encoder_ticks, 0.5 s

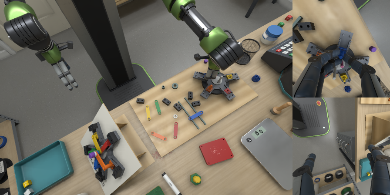R joints 0 -43 129 0 -109 0, 191 -221 164, 29 0 -96, 96 0 29, 126, tips 0 -75 146, 12 74 147, -12 74 147. L joints 5 10 68 -32 -105 -50, 455 315 69, -1 3 -100, -72 69 3, 1, tips 0 11 145, 12 -11 147, -12 -4 145. Torso joints 769. Base. Camera 685 -86 697, -40 15 -90, 50 86 -8
2051,1562,3512,2048,809,2045,126,0,-75,146,12,74,147,-12,74,147,2107,2161,2824,1686,849,1483,1,0,11,145,12,-11,147,-12,-4,145,769,0,0,2048

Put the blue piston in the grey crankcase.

2051,1562,3512,2048,809,2045,126,0,-75,146,12,74,147,-12,74,147,2147,2134,2859,1734,898,1450,0,0,7,144,12,-3,144,-12,-3,145,769,0,0,2048
